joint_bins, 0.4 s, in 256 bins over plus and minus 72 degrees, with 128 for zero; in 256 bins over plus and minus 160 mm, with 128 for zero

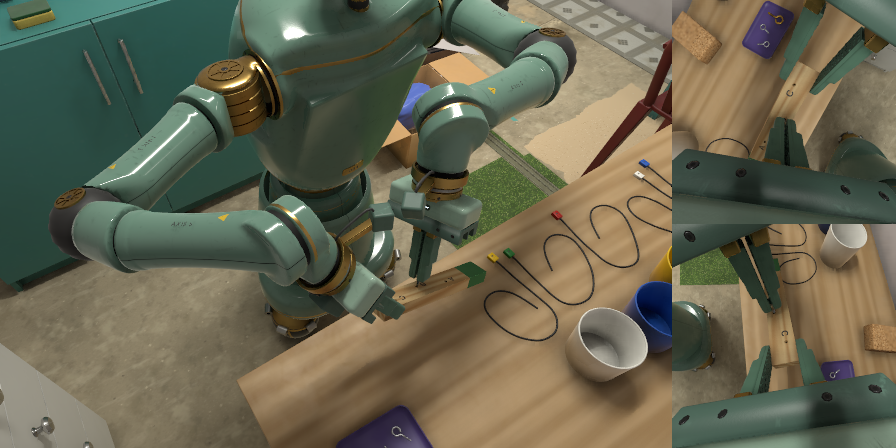R joints 115 68 -77 108 -94 89 101, 554 -255 122, 25 51 -82, 96 0 29, 31. L joints 122 -11 -80 71 114 -97 33, 548 -186 126, 28 -31 -91, -95 -21 -23, 2. Torso joints 147. Camera 763 -489 699, -48 36 -80, 59 81 0

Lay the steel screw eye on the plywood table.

128 128 128 127 128 129 127 50 129 129 128 130 129 127 130 1 128
